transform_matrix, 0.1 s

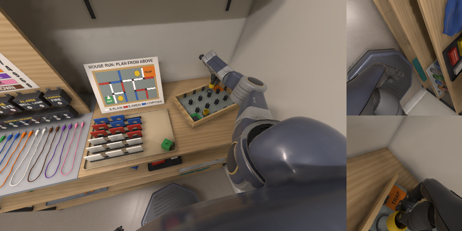R 603 -587 950, 0 0 -100, 5 -100 0, 0, tips 15 39 125, 24 51 126, 6 52 125, -10 41 61, -21 41 55. L 98 250 686, 6 -99 -14, -40 -15 90, 96, tips 15 12 123, 21 -106 124, 4 -106 125, -13 -107 122, -28 -104 102. Base. Head -25 52. Camera 100 -33 1466, 55 -26 -79, -42 -91 0
right matrix: 0.999 0.052 -0.001 0.603 0.052 -0.999 -0.002 -0.587 -0.001 0.002 -1.000 0.950; gripper: 0.000; thumb: 0.015 0.039 0.125; index: 0.024 0.051 0.126; middle: 0.006 0.052 0.125; ring: -0.010 0.041 0.061; little: -0.021 0.041 0.055
left matrix: 0.914 -0.401 0.065 0.098 0.003 -0.154 -0.988 0.250 0.406 0.903 -0.139 0.686; gripper: 0.096; thumb: 0.015 0.012 0.123; index: 0.021 -0.106 0.124; middle: 0.004 -0.106 0.125; ring: -0.013 -0.107 0.122; little: -0.028 -0.104 0.102
base: 0.000 0.000 0.000
head: -0.435 0.913

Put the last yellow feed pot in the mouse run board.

right matrix: 0.999 0.052 0.002 0.603 0.052 -0.999 0.016 -0.587 0.003 -0.016 -1.000 0.946; thumb: 0.016 0.046 0.123; index: 0.023 0.047 0.125; middle: 0.006 0.049 0.124; ring: -0.010 0.041 0.060
left matrix: 0.914 -0.401 0.065 0.098 0.003 -0.152 -0.988 0.251 0.406 0.903 -0.138 0.686
